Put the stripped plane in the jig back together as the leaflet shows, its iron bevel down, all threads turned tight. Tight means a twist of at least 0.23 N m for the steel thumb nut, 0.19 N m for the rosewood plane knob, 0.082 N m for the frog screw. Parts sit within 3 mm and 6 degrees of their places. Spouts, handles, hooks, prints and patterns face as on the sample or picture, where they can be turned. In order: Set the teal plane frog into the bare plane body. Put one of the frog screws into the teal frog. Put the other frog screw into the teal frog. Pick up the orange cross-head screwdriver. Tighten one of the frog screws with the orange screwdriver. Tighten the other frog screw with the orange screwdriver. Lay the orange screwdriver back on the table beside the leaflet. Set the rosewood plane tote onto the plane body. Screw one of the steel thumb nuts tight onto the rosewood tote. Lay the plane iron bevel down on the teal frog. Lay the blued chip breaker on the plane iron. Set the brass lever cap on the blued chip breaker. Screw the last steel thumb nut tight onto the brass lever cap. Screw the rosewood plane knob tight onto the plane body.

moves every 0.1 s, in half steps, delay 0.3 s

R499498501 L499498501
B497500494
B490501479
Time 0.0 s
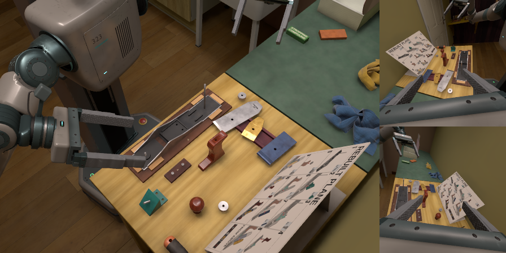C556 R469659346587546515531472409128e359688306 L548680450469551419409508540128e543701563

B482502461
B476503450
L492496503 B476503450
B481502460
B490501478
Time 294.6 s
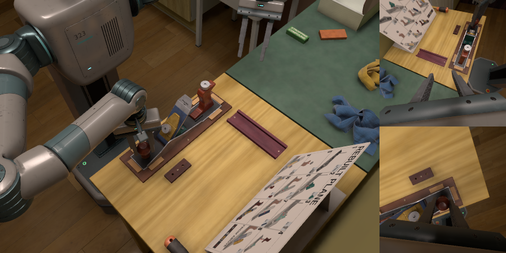C556 R461727379500600500402500478040e405651315 L545694443486586452404500527058e551655558

hold
hold
R497500500500458500511
R497500500500418500500
R497498500500384500500
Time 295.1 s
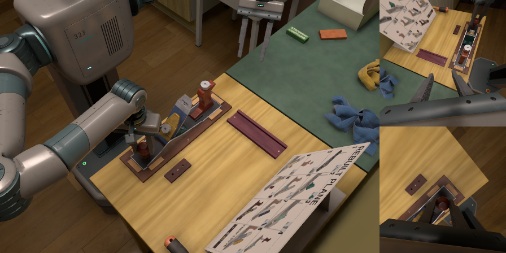C556 R461727379500600500401500513040e405650316 L545694443486586452404500527058e551655558

R499498501500372500500e503504500
R499498501499366499500
R499498501499366499500
R497498500500366500500
R497500500500366500500e501506501
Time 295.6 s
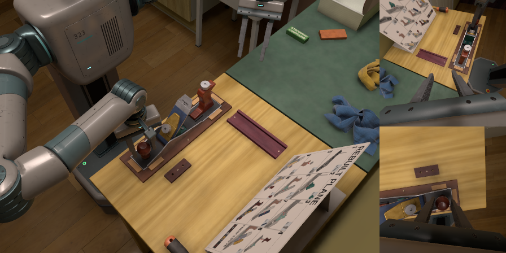C556 R460727379500600500416500446051e405652315 L545694443486586452404500527058e551655558

R499500501500364500500
R499498501500364500500
R499498501500366500500
R497498500500366500500e500504500
R497500500500366500500
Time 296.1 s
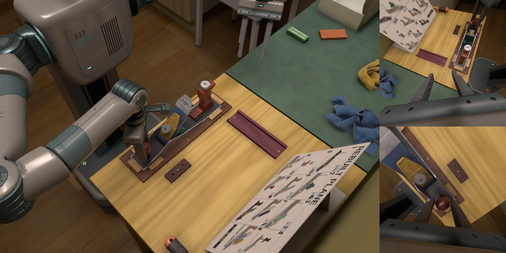C556 R461727379500600500505500400051e405653315 L545694443486586452404500527058e551655558

R496498502500364500500
R496498502500366500500
R496498502500366500500e500504500
R497500500500366500500
R497500500500364500500
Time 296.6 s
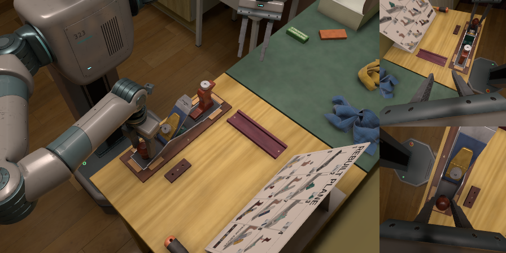C556 R461727379500600500589500454051e405654315 L545694443486586452404500527058e551655558

R497498500500364500500
R496498499500366500500e501508501
R496498499500366500500
R496500499500366500500e501504501
R496500499500364500500
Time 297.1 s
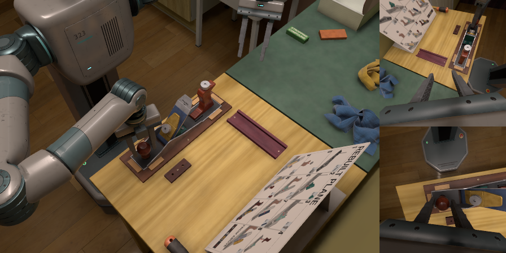C556 R461727379500600500590500544051e405656315 L545694443486586452404500527058e551655558

R497498500499366499500
R499498499499372499500e500504500
R497498500499384499500
R499500499500422500500
R497500500500468500460
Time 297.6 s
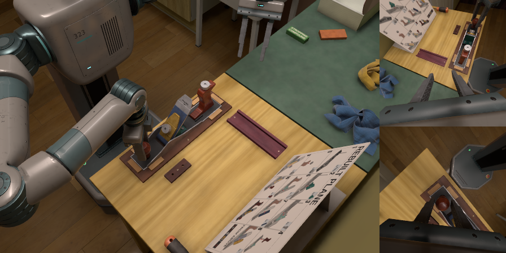C556 R460727379500600500497500600051e405658315 L545694443486586452404500527058e551654558

R497500500500528500460
R496498502500576500460
R496498502500612500500e501492501
R497498503500628500500
R497498503500634500500
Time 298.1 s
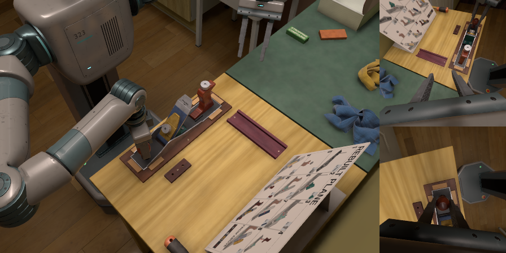C556 R460727379500600500466500594040e405658315 L545694443486586452404500527058e551655558

R499498501500634500500e503496500
R499498501500634500500
R499498501500634500500e500490500
R497498500500634500500
R497498500500636500500
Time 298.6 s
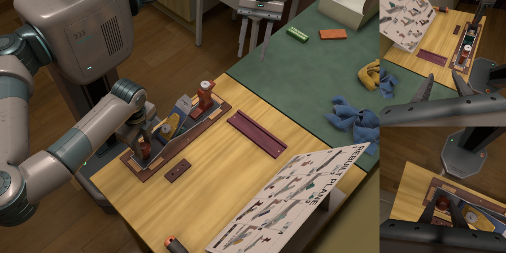C556 R460727379500600500560500580040e405657315 L545694443486586452404500527058e551655558

R497500500500636500500
R497500500500636500500e499492499
R499500499500634500500
R499500499500634500500
R499500499499634499500
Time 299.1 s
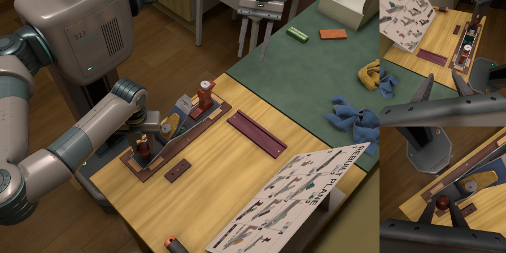C556 R461727379500600500599500489040e405656315 L545694443486586452404500527058e551655558

R496500499499636499500e500494500
R496500499499636499500
R496500499499636499500
R496500499499634499500e500494500
R496500499499634499500
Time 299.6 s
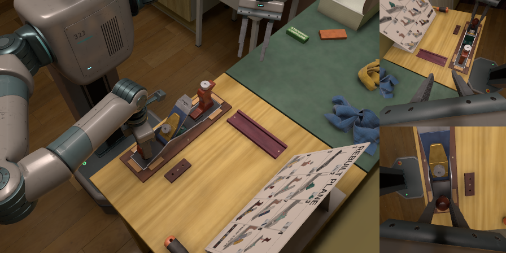C556 R461727379500600500540500409040e405654315 L545694443486586452404500527058e551655558

R496500499499634499500e500492500
R496500499499634499500
R494500500499634499500e500492500
R494500500499634499500
R494500500500630500500e500488503
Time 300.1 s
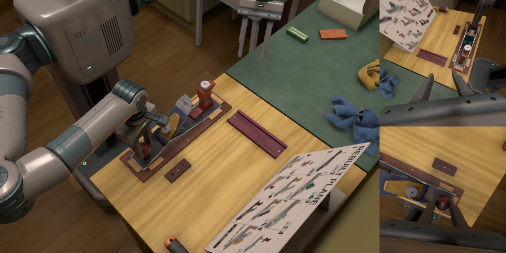C556 R461727379500600500441500419040e405653315 L545694443486586452404500527058e551654558

R494500500500616500500
R494500500500578500500
hold
hold
hold
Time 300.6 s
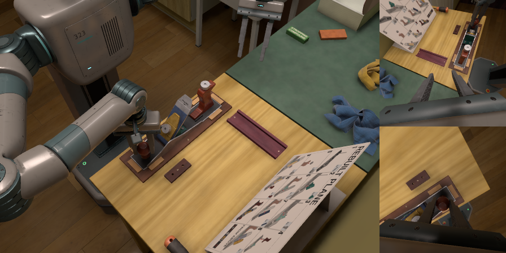C556 R461727379500600500400500503040e405651316 L545694443486586452404500527058e551655558

hold
R497498500500500500500
hold
hold
hold
R497498500500500500500
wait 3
R497498500500460500511
R496500502500418500500
R497500500500384500500e504508501
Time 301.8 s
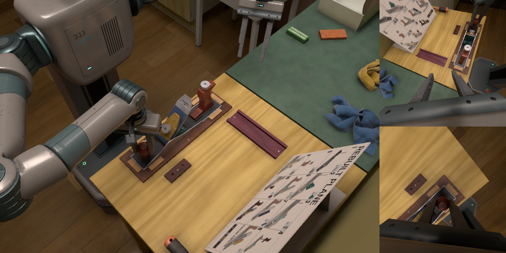C556 R461727379500600500401500512040e405651316 L545694443486586452404500527058e551655558

R497500500499374499500
R497498500499368499500
R497500500500366500500
R499498501500364500500e501504501
R499498501500366500500
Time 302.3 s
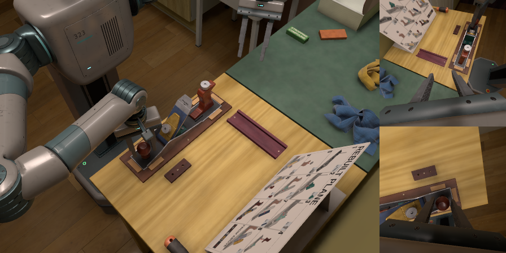C556 R461727379500600500411500455051e405652315 L545694443486586452404500527058e551654558

R499498501500366500500
R499498501500366500500
R497500500500364500500e504510501
R497500500500364500500
R496498502500366500500
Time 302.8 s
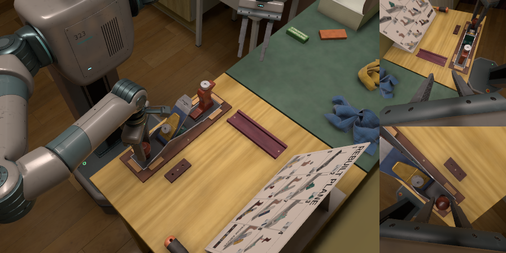C556 R461727379500600500494500400051e405653315 L545694443486586452404500527058e551655558

R496500502500366500500e500506500
R497498500500366500500
R497498500500364500500
R497498500500364500500e500506500
R496500502500366500500
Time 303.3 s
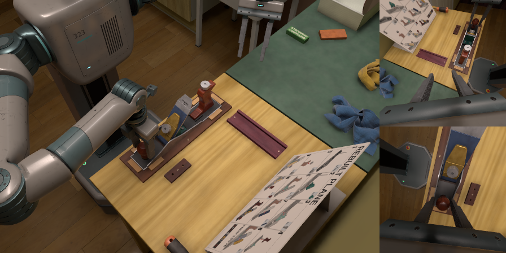C556 R460728379500600500583500444051e406655315 L545694443486586452404500527058e551654558

R496498499500366500500
R496498499500366500500e501508501
R496498499500366500500
R497500500500366500500
R497500500500364500500e501506501
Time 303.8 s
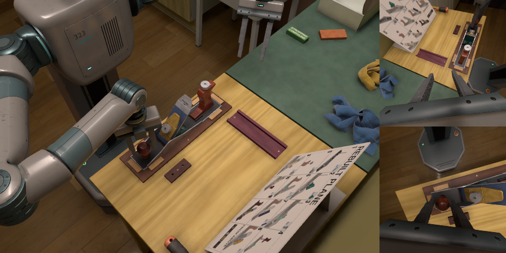C556 R460727379500600500590500544051e405657315 L545694443486586452404500527058e551655558

R497498500500366500500
R497498500499372499500
R497498500499386499500
R497500500500422500500e499500499
R499498499500468500460
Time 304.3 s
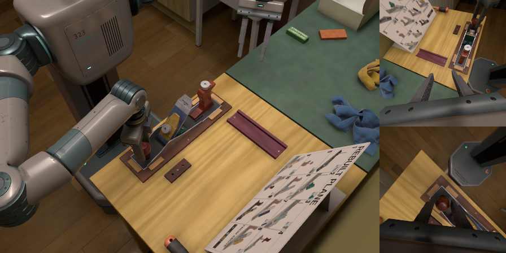C556 R460728379500600500507500600051e405658315 L545694443486586452404500527058e551655558

R499498499500528500460
R496498502500578500460
R497498503500612500500
R497498503500626500500
R497498503500632500500e504492501
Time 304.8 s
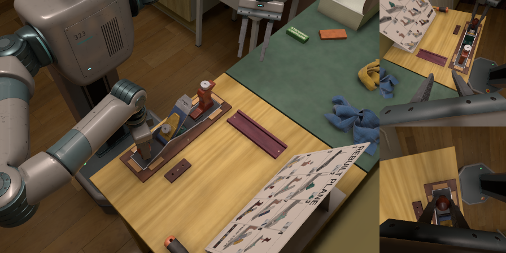C556 R460727379500600500461500592040e405658315 L545694443486586452404500527058e551655558

R499498501500634500500
R499498501500636500500
R497498500500636500500e500496500
R497498500500634500500
R497498500500634500500e499488501
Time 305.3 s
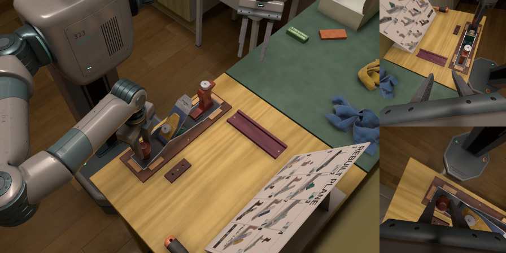C556 R460728379500600500551500586040e405657315 L545694443486586452404500527058e551654558

R499498499500634500500
R499498499499636499500
R499498499499636499500
R497498497499636499500e499492499
R496498499499634499500
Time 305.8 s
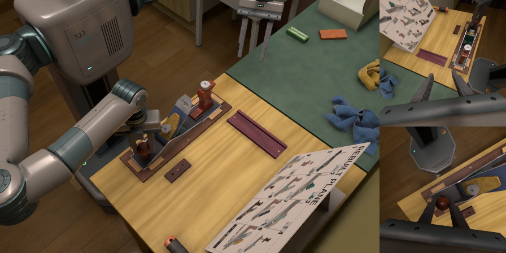C556 R461728379500600500600500499040e405656315 L545694443486586452404500527058e551655558

R496498499499634499500
R496498499499634499500e499492499
R496498499499636499500
R496498499499636499500
R494498498499636499500e497492500
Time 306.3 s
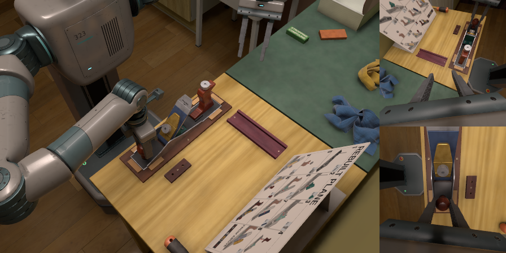C556 R461728379500600500550500413040e405655315 L545694443486586452404500527058e551655558

R493498499499634499500
R494498500500634500500
R494500500500634500500e501492501
R494500500500634500500
R494500500500628500500
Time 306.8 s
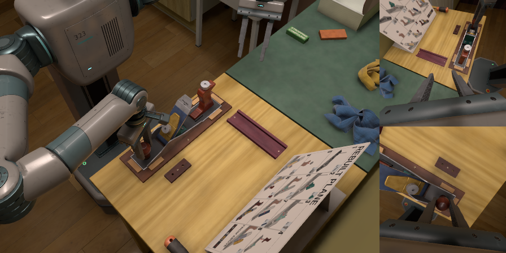C556 R461728379500600500459500409040e405653315 L545694443486586452404500527058e551655558

R493500502500616500500
R493500502500578500500
hold
hold
hold
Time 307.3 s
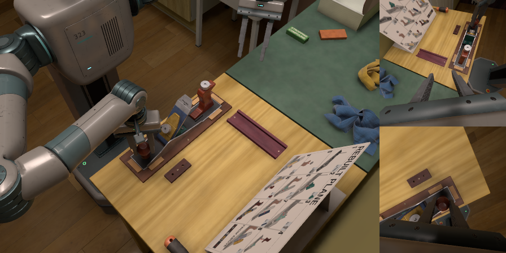C556 R461728379500600500400500496040e405652315 L545694443486586452404500527058e551655558

R496498502500500500500
hold
R497498500
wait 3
R496498502500460500511
R496498502500418500500
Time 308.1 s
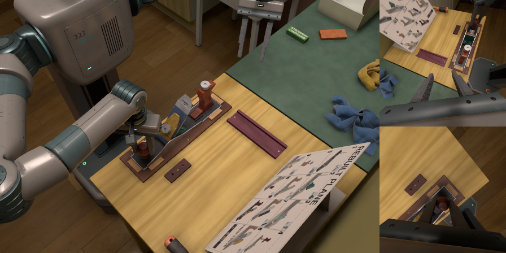C556 R461728379500600500401500513040e405652315 L545694443486586452404500527058e551655558

R496500502500384500500e501504501
R497500500500372500500
R499498501499368499500
R499498501499366499500
R499498501500364500500e503506500
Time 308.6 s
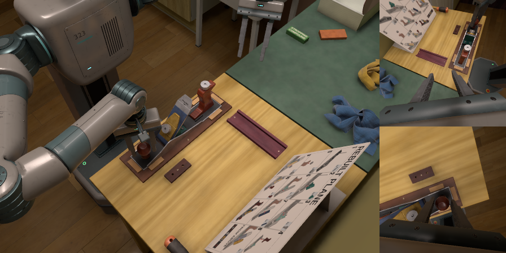C556 R460728379500600500407500464051e405653315 L545694443486586452404500527058e551655558

R499500501500364500500
R497498500500366500500
R497500500500366500500
R497498500500366500500e501504501
R499498501500366500500
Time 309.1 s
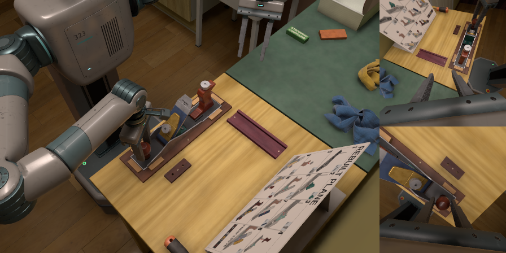C556 R461728379500600500484500401051e405654315 L545694443486586452404500527058e551655558

R499498501500366500500
R496498502500364500500e500504500
R496500502500364500500
R496500502500364500500
R497500500500366500500
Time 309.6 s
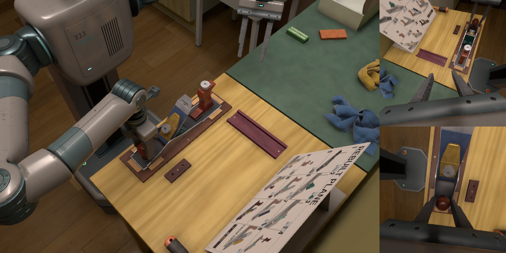C556 R461728379500600500577500436051e405656315 L545694443486586452404500527058e551655558

R496498499500366500500e501508501
R496498499500366500500
R496498499500366500500e501502501
R497500500500366500500
R497498500500364500500
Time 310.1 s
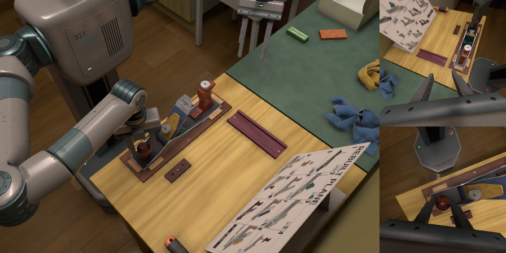C556 R460728379500600500594500534051e405657315 L545694443486586452404500527058e551655558

R497500500500364500500e499502499
R496498499499366499500
R497498497499372499500
R499498499500384500500
R499500499500422500500
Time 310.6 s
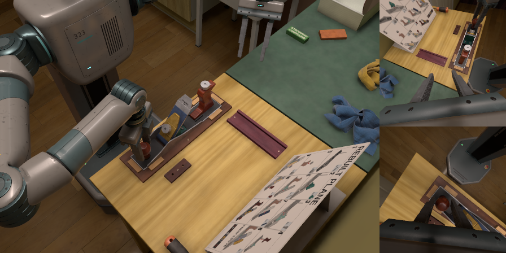C556 R460728379500600500517500598051e405658315 L545694443486586452404500527058e551655558

R497500500500468500460
R497498500499528499460
R497498503500578500460e503490503
R497498503500612500500 Le501498499
R497498503500628500500
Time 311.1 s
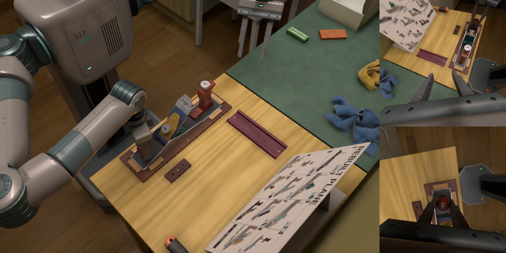C556 R460728379500600500457500590040e405660315 L545694443486586452404500527058e551655558

R497498503500632500500
R499498501500634500500
R499498501500634500500
R497498500500636500500
R497498500500636500500e501496501
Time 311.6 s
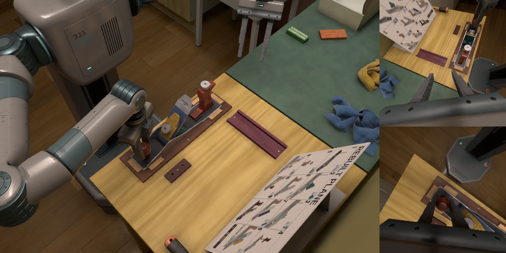C556 R460728379500600500542500591040e405657315 L545694443486586452404500527058e551655558

R497498500500636500500
R497498500500634500500
R497498500500634500500e500492500
R496498499500634500500
R496498499500636500500
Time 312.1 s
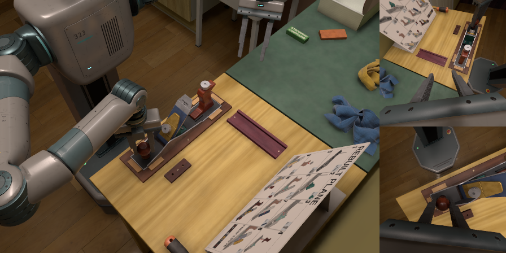C556 R461728379500600500600500509040e406657315 L545694443486586452404500527058e551655558

R496498499500636500500e501496501
R496498499500636500500
R496498499500634500500e499488501
R494498498500634500500
R493498499500634500500
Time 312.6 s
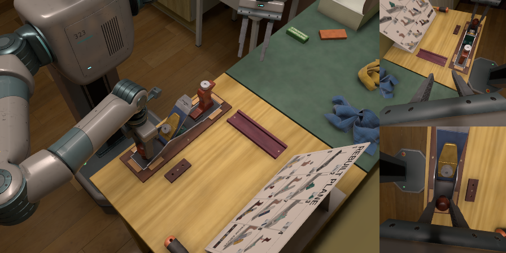C556 R461728379500600500558500419040e406656315 L545694443486586452404500527058e551654558

R493498499499636499500
R493498499499636499500
R493498499500636500500e501494501
R493498502500634500500
R493498502500632500500
